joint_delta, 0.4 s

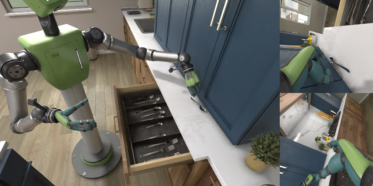R joints -4 21 -5 140 35 -37 96, 462 -112 401, 39 90 17, 92 -38 -11, 96, tips 15 -12 123, 21 106 124, 4 106 125, -13 107 122, -28 104 102. L joints 42 51 -22 71 79 -58 -77, 678 463 242, 51 22 -83, -49 87 -7, 21, tips 17 -22 106, 17 -73 107, 6 -43 74, -10 -40 66, -21 -39 59. Camera 900 -269 866, -51 54 -67, 74 68 -1

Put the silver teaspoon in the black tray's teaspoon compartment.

R500501500500501500500500 L527468475451470516436501t500500500i500500500m500500500r500500500l500501500
